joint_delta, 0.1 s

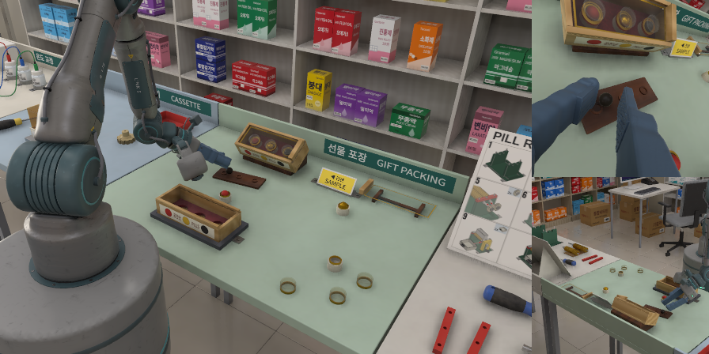R joints -21 44 124 73 -51 154, 579 19 907, 60 -56 -58, -57 -80 17, 28. Torso joints 221. Base. Camera -410 -631 1574, 76 40 -52, 47 -88 2

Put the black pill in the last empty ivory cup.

R507512491490501504500 B500500500
